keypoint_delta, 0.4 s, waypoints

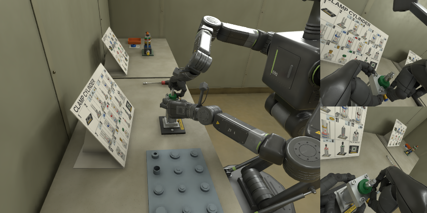R 87 465 844, 0 100 0, -59 0 81, 0, tips 17 36 106, 19 59 106, 7 43 69, -10 40 61, -21 39 55. L 69 468 796, -8 34 94, 100 0 8, 52, tips 15 -14 124, 24 -80 125, 6 -80 126, -10 -43 56, -22 -42 51. Base. Camera 614, 1 53 85, 100 -2 0

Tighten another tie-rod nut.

R498500502509500513493500487t500499500i500500500m500500503r500500502l500500502 L501499501484502498514502500t503463490i498520496m499518496r499500501l501501501 B501500500
